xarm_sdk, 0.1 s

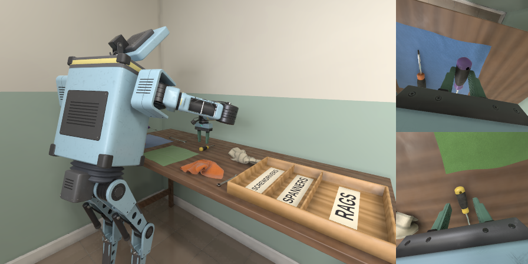R 452 -310 906, -1 0 -100, 26 96 0, 51. L 564 256 944, -7 -17 -98, 95 -31 -1, 31. Base. Camera -687 -756 1246, 90 38 -22, 40 -92 2
right.set_servo_cartesian([451.5, -309.7, 906.3, 180.0, -0.4, 164.7])
right.set_gripper_position(394)
left.set_servo_cartesian([564.0, 256.3, 943.6, -179.4, 10.7, 72.2])
left.set_gripper_position(236)
base.move(0.0, 0.0, 0.0)

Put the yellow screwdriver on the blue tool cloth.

right.set_servo_cartesian([453.5, -310.7, 897.3, 180.0, -0.3, 164.8])
right.set_gripper_position(371)
left.set_servo_cartesian([564.0, 256.1, 944.2, -179.4, 10.8, 72.2])
left.set_gripper_position(180)
base.move(0.1, -0.2, 0.0)
